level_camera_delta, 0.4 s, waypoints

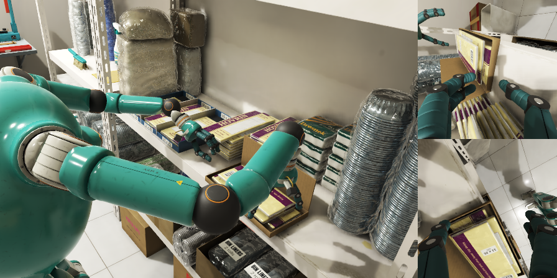R 215 620 712, 0 100 1, -97 0 -23, 126, tips 0 -76 145, 12 74 147, -12 74 146. L 42 654 1034, 67 52 -53, -34 85 39, 40, tips 0 29 145, 12 -28 147, -12 -28 147. Base. Camera 1564, 3 50 87, 100 -5 0

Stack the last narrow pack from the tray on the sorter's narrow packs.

R500499500500500500500t500500500i500500501m500500500 L529508497496505494500i500500500m500500500 B500500500
